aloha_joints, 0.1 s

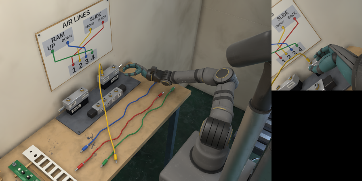R joints 77 76 62 92 82 27 -75, 623 -151 993, 58 81 -9, 81 -58 4, 29, tips 13 19 104, 18 60 105, 4 60 106. Torso joints 558. Base. Camera -116 695 1900, 46 -57 -68, -78 -62 0
[1.350, 1.323, 1.084, 1.602, 1.438, 0.465, -1.307, 0.36, 0.013, 0.019, 0.104, 0.018, 0.060, 0.105, 0.004, 0.060, 0.106, 0.558, 0.000, 0.000, 0.000]

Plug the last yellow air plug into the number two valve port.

[1.447, 1.109, 1.008, 1.793, 1.222, 0.589, -1.201, 0.36, 0.012, 0.019, 0.104, 0.018, 0.060, 0.106, 0.004, 0.060, 0.106, 0.558, 0.000, 0.000, 0.000]
